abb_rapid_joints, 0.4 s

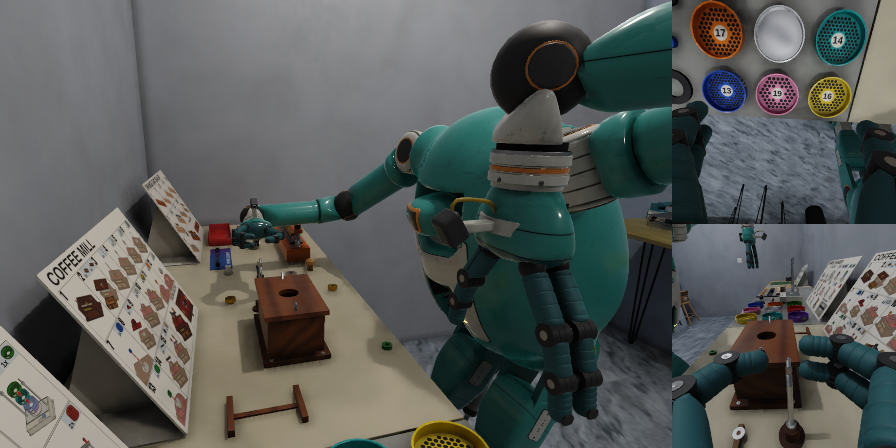R joints 33 56 -7 76 144 -88 -3, 460 -274 167, 1 100 -4, 100 -1 2, 24, tips 0 -21 129, 12 20 131, -12 20 131. L joints 91 123 -66 132 -69 83 -58, 312 404 251, 0 0 -100, 0 -100 0, 126, tips 0 75 145, 12 -74 147, -12 -74 147. Torso joints 429. Base. Camera 553 665 442, -28 -93 -24, -96 29 2
T_ROB_R: MoveAbsJ [32.7,56.3,-6.6,76.0,143.7,-88.0,-3.0], vmax, fine, tool0;
T_ROB_R: g_MoveTo 23.6;
T_ROB_R: Set_thumb [0.0,-21.1,129.5];
T_ROB_R: Set_index [11.5,19.6,130.9];
T_ROB_R: Set_middle [-11.5,19.6,130.7];
T_ROB_L: MoveAbsJ [91.4,123.3,-66.2,131.7,-68.7,82.8,-58.0], vmax, fine, tool0;
T_ROB_L: g_MoveTo 126.1;
T_ROB_L: Set_thumb [0.0,75.1,145.4];
T_ROB_L: Set_index [11.5,-74.1,146.5];
T_ROB_L: Set_middle [-11.5,-74.1,146.5];
Set_torso [429.0];
Set_base [0.0,0.0,0.0];

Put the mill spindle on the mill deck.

T_ROB_R: MoveAbsJ [36.1,51.7,-9.4,62.6,139.8,-94.7,-11.0], vmax, fine, tool0;
T_ROB_R: g_MoveTo 23.8;
T_ROB_R: Set_thumb [0.0,-20.9,129.0];
T_ROB_R: Set_index [11.5,19.7,130.8];
T_ROB_R: Set_middle [-11.5,19.8,130.6];
Set_base [-0.1,0.0,0.0];
